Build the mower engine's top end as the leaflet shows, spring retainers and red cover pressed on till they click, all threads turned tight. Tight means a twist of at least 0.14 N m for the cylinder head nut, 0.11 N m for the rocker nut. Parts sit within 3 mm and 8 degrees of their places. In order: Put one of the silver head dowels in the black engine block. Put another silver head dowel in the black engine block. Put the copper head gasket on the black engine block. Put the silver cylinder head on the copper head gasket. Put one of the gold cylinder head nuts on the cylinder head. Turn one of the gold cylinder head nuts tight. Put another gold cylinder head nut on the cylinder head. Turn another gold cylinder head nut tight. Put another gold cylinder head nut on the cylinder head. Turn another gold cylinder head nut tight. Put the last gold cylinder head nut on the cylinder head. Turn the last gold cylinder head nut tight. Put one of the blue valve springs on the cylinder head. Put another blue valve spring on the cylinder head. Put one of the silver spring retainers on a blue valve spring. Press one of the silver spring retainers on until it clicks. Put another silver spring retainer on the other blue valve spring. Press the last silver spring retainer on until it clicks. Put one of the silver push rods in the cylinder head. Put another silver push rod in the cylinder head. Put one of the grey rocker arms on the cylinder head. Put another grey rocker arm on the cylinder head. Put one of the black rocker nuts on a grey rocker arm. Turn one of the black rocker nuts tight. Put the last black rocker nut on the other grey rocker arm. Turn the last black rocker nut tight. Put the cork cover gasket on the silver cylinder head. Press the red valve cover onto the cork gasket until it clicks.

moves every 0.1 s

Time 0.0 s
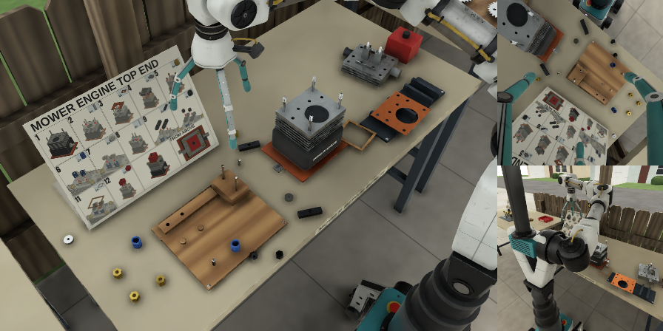C552 R482683425500600500435500424175t500404700i583548700m417548700e568624455

R500499498
R500500499
Re499500499
Re499498499
Re500495499
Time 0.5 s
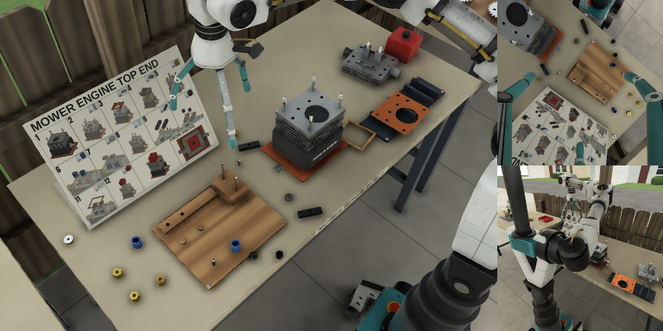C552 R482684425500600500435500424175t500404700i583548700m417548700e568624455

R501500498e501492500
Re500491500
Re500490500
Re499488499
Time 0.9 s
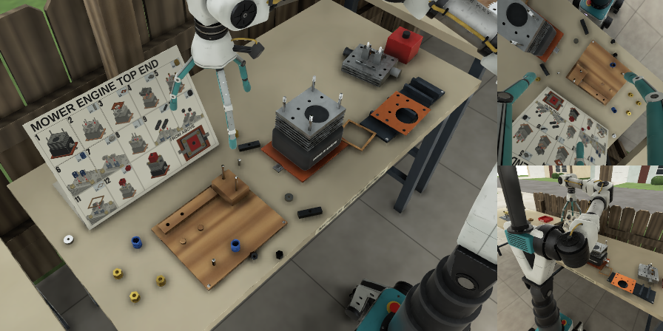C552 R482684425500600500435500424175t500404700i583548700m417548700e568621455

Re500487499
Re500488500
R500499498e500488500
Re500487500
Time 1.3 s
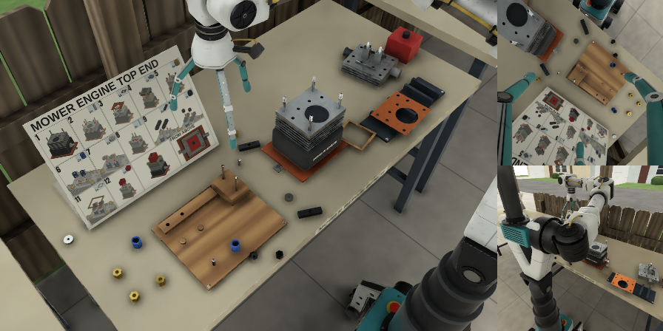C552 R482684425500600500435500424175t500404700i583548700m417548700e569616455

Re500486500
Re499487500
Re499489500
R500499499
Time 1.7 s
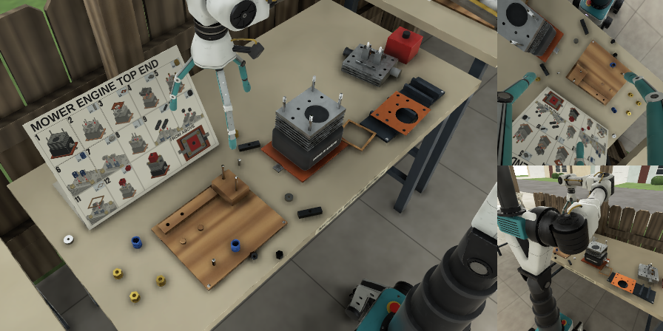C552 R482684425500600500435500424175t500404700i583548700m417548700e569612455

Re499495500
hold
hold
R501498498
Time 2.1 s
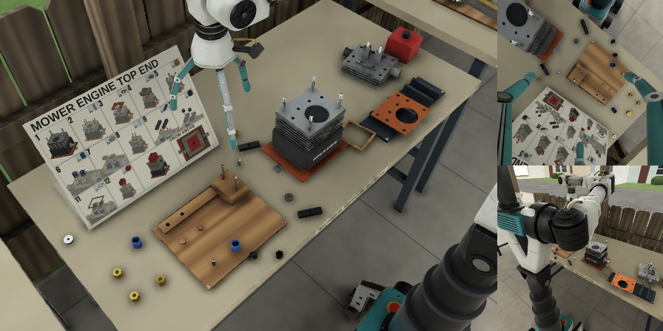C552 R482684425500600500435500424175t500404700i583548700m417548700e569610455

hold
hold
R503512504t500503500i498499500m502499500
R505528510t500508500i493496500m507496500
R508548519t500512500i490494500m510494500
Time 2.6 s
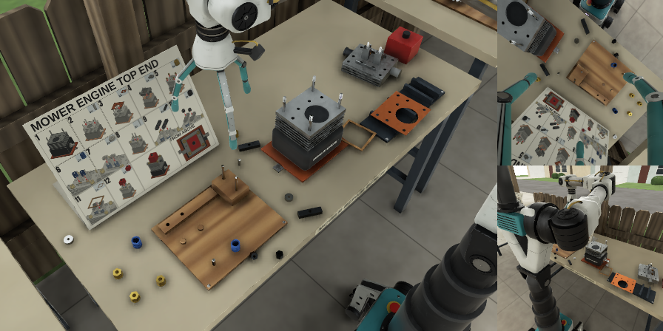C552 R482686426500600500435500424172t500408700i580546700m420546700e569612457

R510561525t500511500i490494500m510494500e508531520
R512568528t500511500i491495500m509495500e510533521
R513571529t500511500i490495500m510495500
R513572529t500511500i491495500m509495500
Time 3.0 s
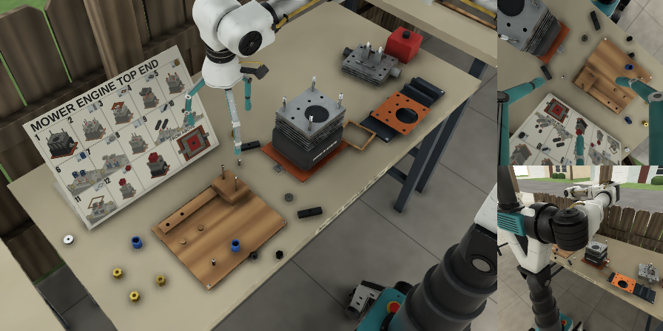C552 R485706434500600500435500424142t500423700i567539700m433539700e572622463

R513573529t500511500i491494500m509494500
R513573529t500511500i491494500m509494500e510539513
R513572528t500511500i490494500m510494500e509539510
R511565526501500501500t500511500i490495500m510495500e508534507
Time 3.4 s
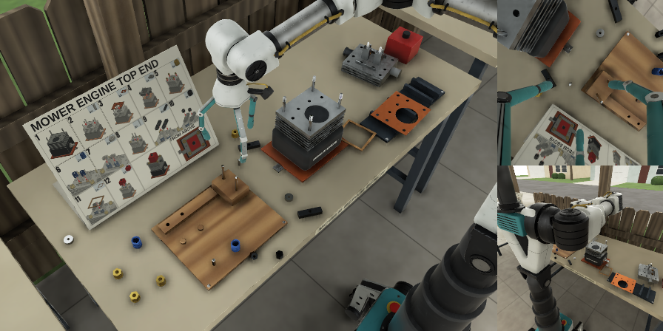C552 R489729444500600499435500424114t500438700i555531700m445531700e575634468

R510554522t500511500i490495500m510495500e506531505
R507536514t500511500i490494500m510494500e505520503
R504519507t500512500i490494500m510494500
Rt500512500i490494500m510494500
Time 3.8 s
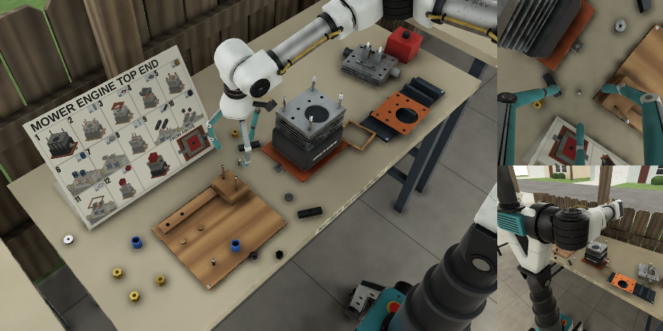C552 R491743450500600500435500424085t500452700i543525700m457525700e577641469

Rt500512500i490494500m510494500
Rt500512500i489494500m511494500
Rt500512500i489494500m511494500
Rt500513500i489494500m511494500
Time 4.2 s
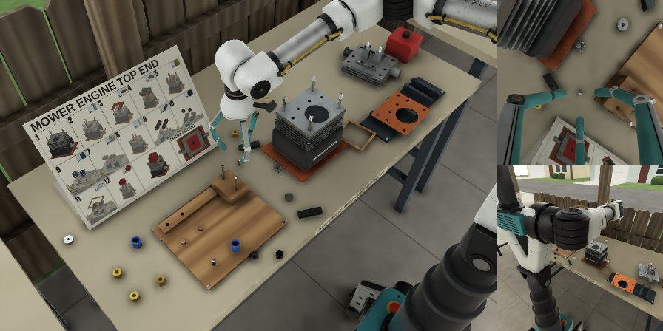C552 R491744450500600500435500424054t500468700i530517700m470517700e577641469

Rt500513500i489494500m511494500
Rt500512500i489494500m511494500
Rt500506500i495497500m505497500
Rt500503500i495497500m505497500
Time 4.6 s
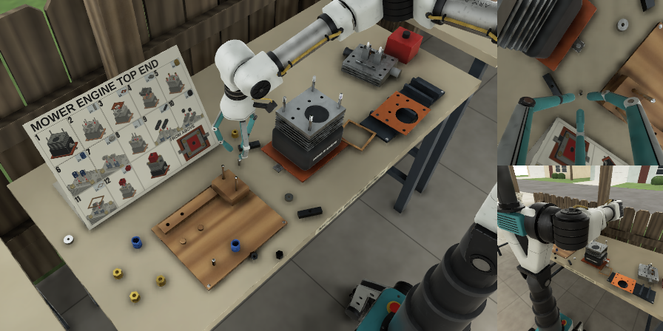C552 R491744450500600500435500424025t500483700i517510700m483510700e577641469

Rt500505498i495497498m505497498
Rt500512496i485491495m515491495
Rt500502499i497498499m503498499
Rt500495502i503501502m497501502
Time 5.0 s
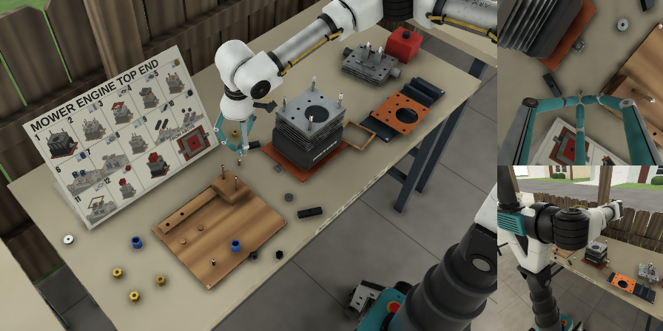C552 R491744450500600500435500424003t500492697i507504697m493504697e577641469

Ri507504503m493504503
R500498498t500497501
hold
R500498497
hold
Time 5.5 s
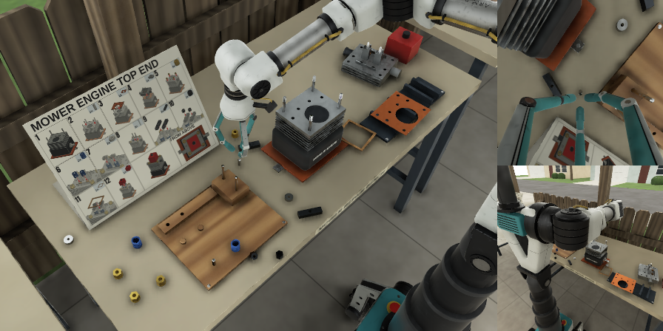C552 R491744450500600500435500424018t500484699i514508699m486508699e577641469

hold
hold
R502512499
R502525499
R503533499
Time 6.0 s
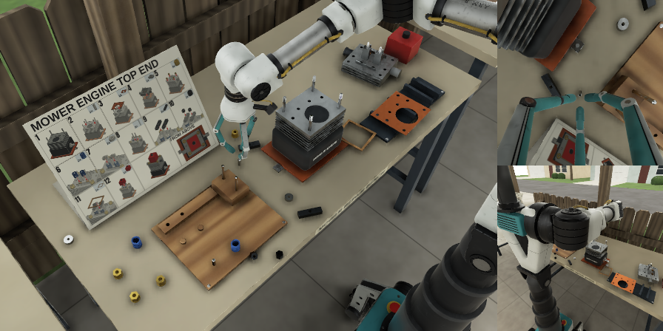C552 R492747450500600500435500424019t500484699i514508699m486508699e577643469

R502531499
R501521499
hold
R500504499500500500500
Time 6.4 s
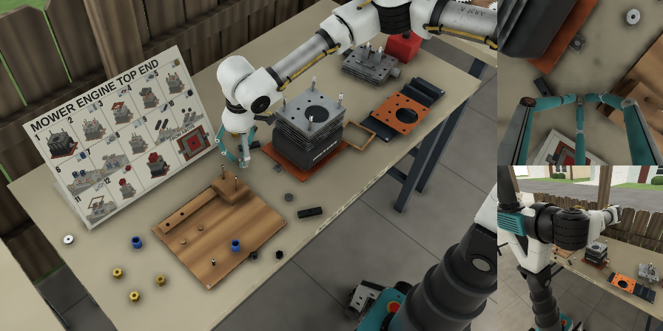C552 R492755450500600500435500424019t500484699i514508699m486508699e576648467

hold
hold
Rt500502500i498499500m502499500
Rt500505500i496498500m504498500
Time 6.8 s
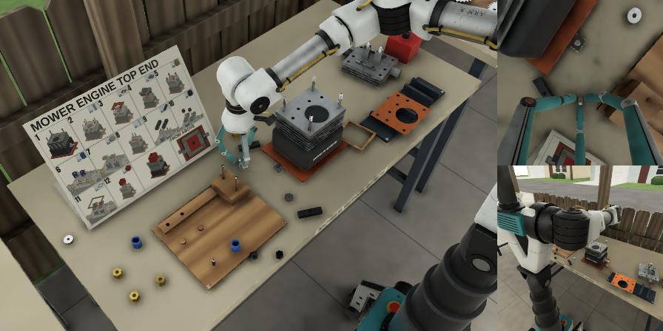C552 R492755450500600500435500424017t500485699i513507699m487507699e576649467

hold
Rt500505500i496498500m504498500
Rt500504499i495497498m505497498
Rt500501500i498499500m502499500
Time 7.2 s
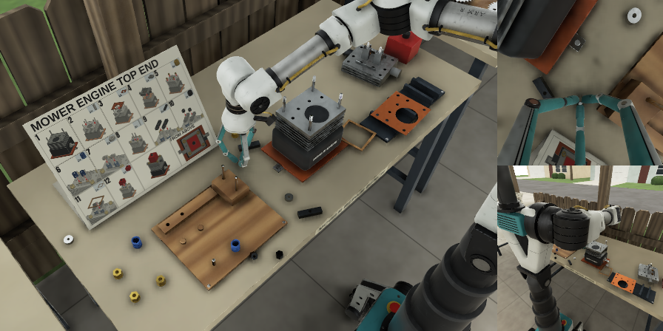C552 R492755450500600500435500424006t500491699i508505699m492505699e576649467

R501497499t500503499i496498499m504498499
R501488499t500504498i495497498m505497498
R500479499i494497498m506497498e500487503
R500479499t500504499m506497498
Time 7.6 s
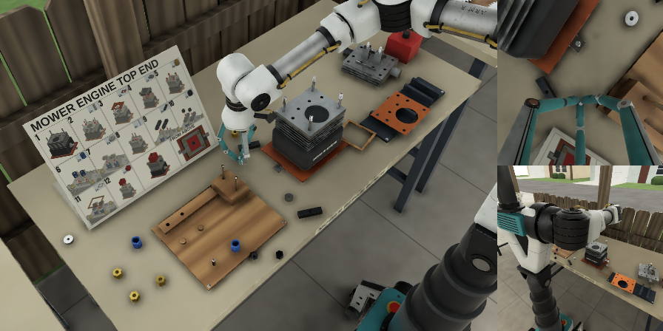C552 R492752450500600500435500424005t500492698i508504699m492505699e577647468

Ri495497498
hold
R500497499
hold
hold
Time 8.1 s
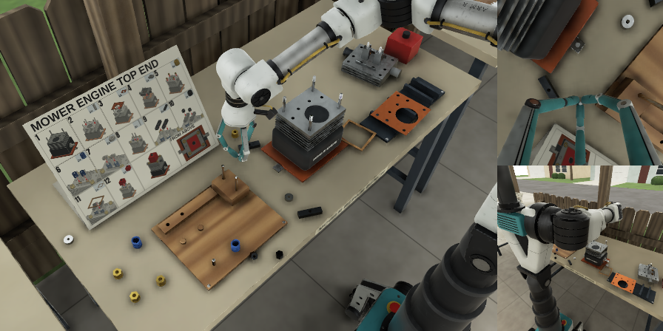C552 R492750450500600500435500424004t500492699i508504699m492505699e577645469

R506485501
R512471505
R520452509
R526439511e526463526
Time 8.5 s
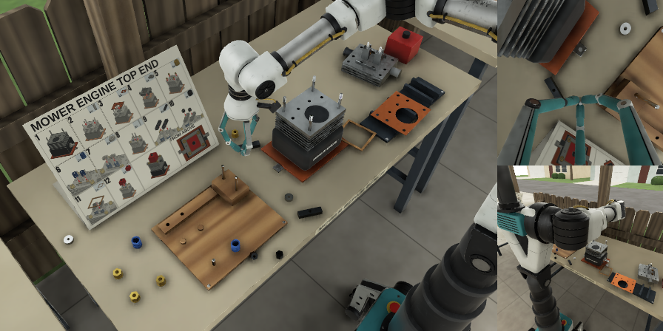C552 R495743451500600500435500424004t500492699i508504699m492505699e580641472

R529431512e532457527
R531428513e532455524
R533427514
R536429515
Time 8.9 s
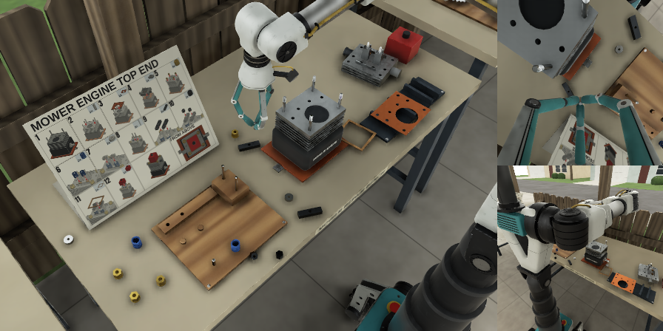C552 R504722456499600500435500424004t500492699i508504699m492505699e590627481

R542435518
R548444521500501499500
R557462526e558480524
R563481530e564489524
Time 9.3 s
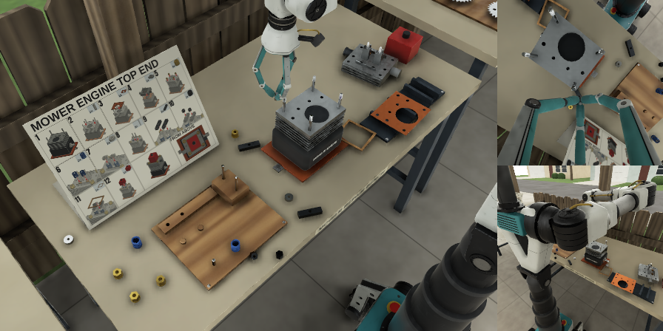C552 R518704463499600500435500424004t500492699i508504699m492505699e606617488

R569497532e569497523
R569506532e569504520
R561511528
R549517521
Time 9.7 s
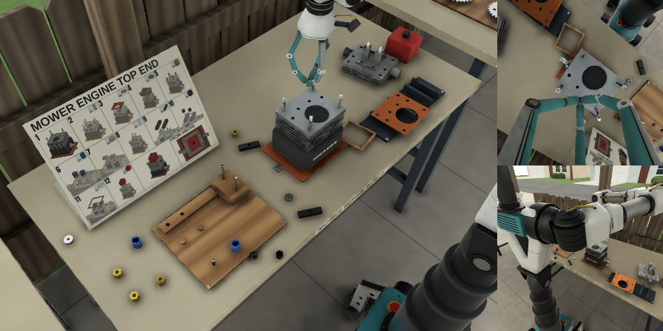C552 R538704473499600500435500424004t500492699i508504699m492505699e627617495

R532521513
R518524507
R508519502
hold
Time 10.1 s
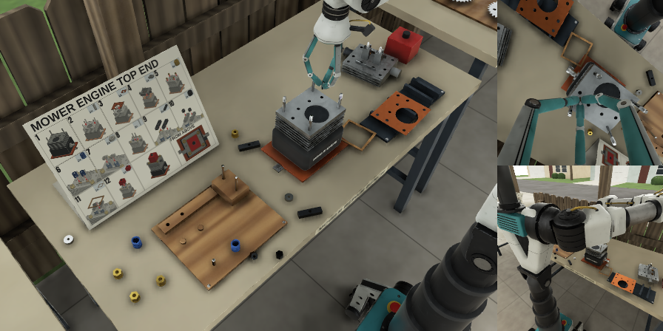C552 R547711477500600500435500424004t500492699i508504699m492505699e634621497

hold
hold
hold
R500510499
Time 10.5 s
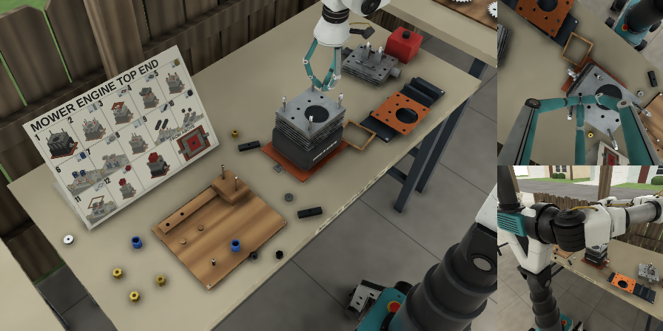C552 R547712477500600500435500424004t500492699i508504699m492505699e634622497

R500519499500501500500
R501521498t500503499i494498498m505496498
R500516498
hold
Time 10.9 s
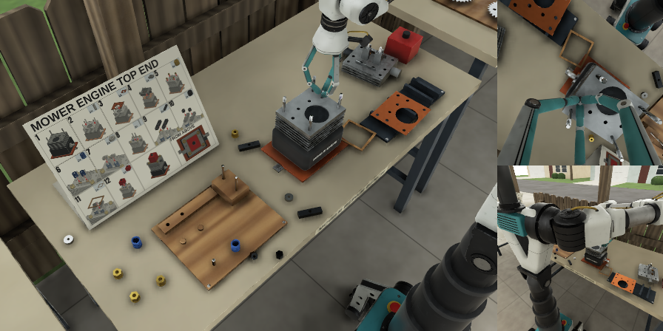C552 R547718477500600500434500425004t500492699i507505699m492504699e634624497

hold
hold
hold
Ri495496498m506497498
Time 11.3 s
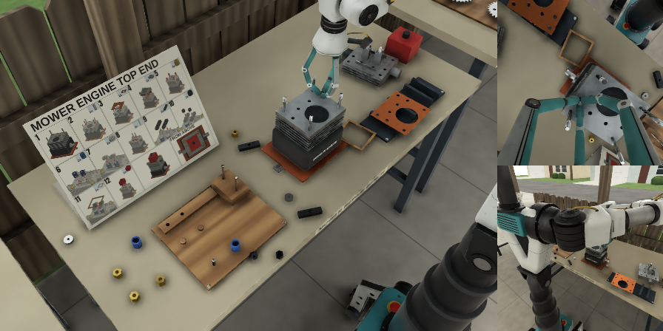C552 R547719477500600500434500425004t500492699i507505699m492504699e634625497

R500499499
hold
R500501499
R500503499
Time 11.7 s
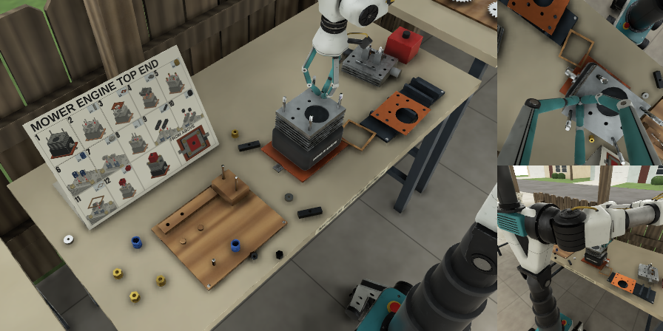C552 R547719477500600500434500425004t500492699i507504699m492504699e634625497

hold
Rt500503499i496498498m505498498
R500500498t500501500i499499500m502499500
Rt500499500i501500500m499500500
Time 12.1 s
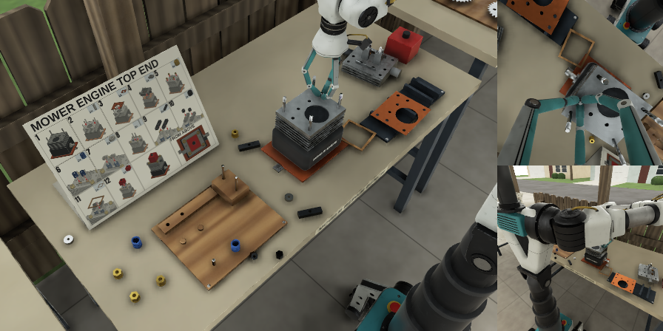C552 R547720477500600500434500425005t500491699i508505699m492504700e634626497

Rt500498500i501501500m499501500
Rt500498500i502501500m498501500
Rt500498500i502501500m498501500
Rt500497500i503502500m497502500
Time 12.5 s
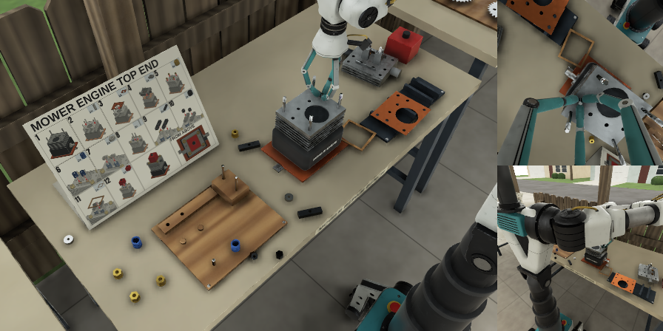C552 R547720477500600500434500425010t500489699i510506699m490505700e634626497

Rt500497500m497502500
Rt500497500i502501500
hold
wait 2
R500488499e501492499
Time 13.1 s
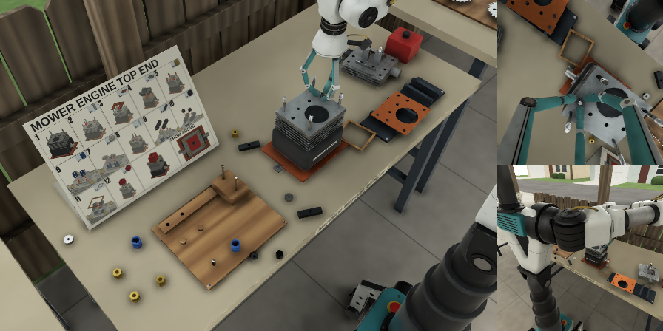C552 R547720477500600500434500425016t500485699i512507699m487507700e634626497

R500476499
R500463499
R501456498
R501456498
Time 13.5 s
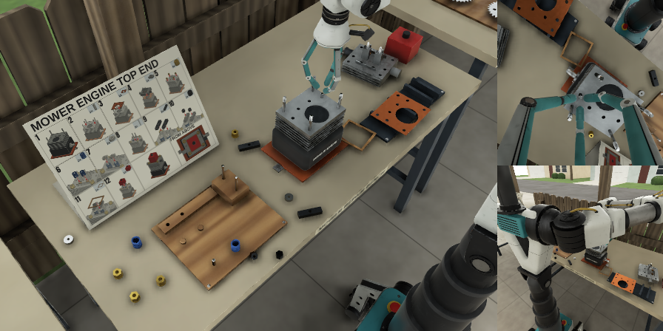C552 R547712477500600500434500425016t500485699i512507699m487507700e635621497

R501460498
R500471498
hold
hold
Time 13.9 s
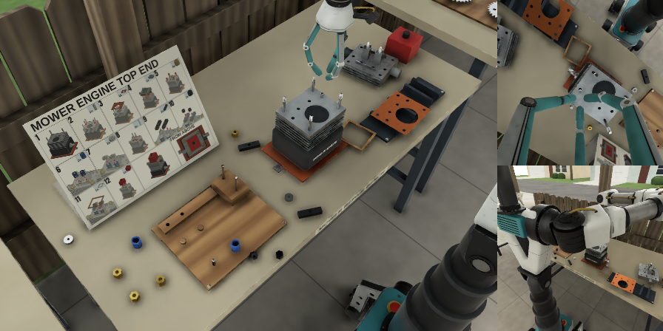C552 R547702477500600500434500425016t500485699i512507699m487507700e636617496

hold
hold
hold
B501504500
